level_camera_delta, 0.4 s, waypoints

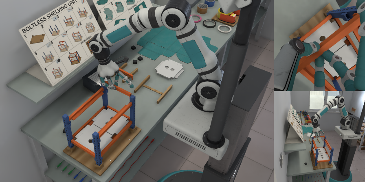R -102 1135 1200, 25 96 -9, -57 7 -82, 7, tips 0 -12 146, 89 -29 145, 7 9 146, -6 10 146, -99 -32 141. Base. Camera 1417, 1 70 72, 100 -1 0

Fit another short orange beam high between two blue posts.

R500510500500500500506t500527480i500500500m492475482r509478485l498500499 B500500500
